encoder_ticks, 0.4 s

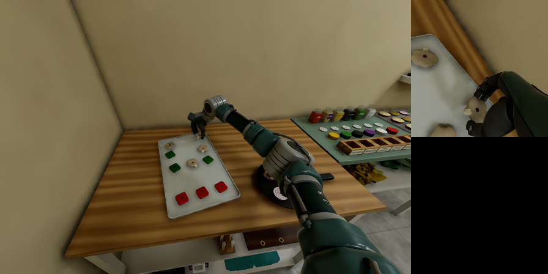R joints 76 27 -64 56 67 -62 2, 755 -145 908, -1 0 -100, 93 37 -1, 41, tips 15 18 124, 24 72 125, 7 74 125, -9 40 61, -20 39 55. Torso joints 637. Base. Head -14 37. Camera 140 -24 1372, 77 -19 -61, -25 -97 0
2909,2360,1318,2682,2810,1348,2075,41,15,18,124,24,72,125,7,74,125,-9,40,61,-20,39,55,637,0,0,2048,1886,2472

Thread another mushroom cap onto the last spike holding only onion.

2869,2552,1347,2972,2819,1282,2176,26,16,24,123,23,70,124,6,71,124,-10,41,58,-21,40,53,638,0,0,2048,1887,2472
